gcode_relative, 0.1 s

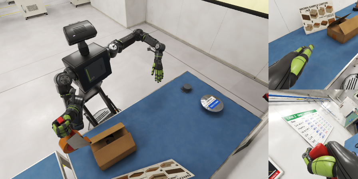R 461 -409 1300, 97 -25 6, -25 -94 23, 0, tips 49 67 95, 19 34 75, 5 32 75, -9 27 74, -19 28 73. L 363 336 1062, -29 -33 -90, -84 54 7, 30, tips 55 -104 75, 27 -144 96, 5 -153 102, -18 -145 98, -40 -122 85. Base. Camera 844 -395 1851, -45 49 -75, 76 65 -3

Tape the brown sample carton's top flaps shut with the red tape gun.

T1 G91 G1 X-0.6 Y-2.7 Z-1.2 A0.0 B0.0 C-0.4 S0.0
T2 G91 G1 X0.5 Y-21.4 Z-3.0 A0.2 B-1.4 C-0.5 S29.9
